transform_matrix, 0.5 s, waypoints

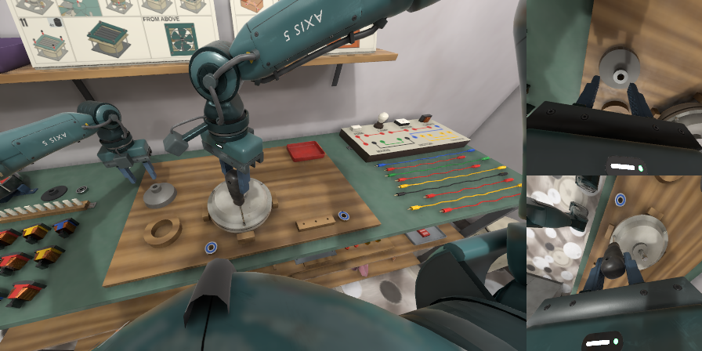R 372 -19 246, 0 0 -100, 79 61 0, 33. L 584 273 120, 1 0 -100, 9 -100 0, 50. Base. Camera 109 -18 518, 70 -16 -70, -22 -98 0
right matrix: -0.613 0.790 -0.003 0.372 0.790 0.613 -0.002 -0.019 0.000 -0.003 -1.000 0.246; gripper: 0.033
left matrix: 0.996 0.089 0.009 0.584 0.089 -0.996 -0.004 0.273 0.009 0.005 -1.000 0.120; gripper: 0.050
base: 0.000 0.000 0.000

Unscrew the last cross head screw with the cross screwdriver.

right matrix: -0.996 0.087 -0.009 0.371 0.087 0.996 -0.004 -0.020 0.008 -0.005 -1.000 0.239; gripper: 0.024
left matrix: 0.996 0.089 0.009 0.584 0.089 -0.996 -0.004 0.273 0.009 0.005 -1.000 0.119
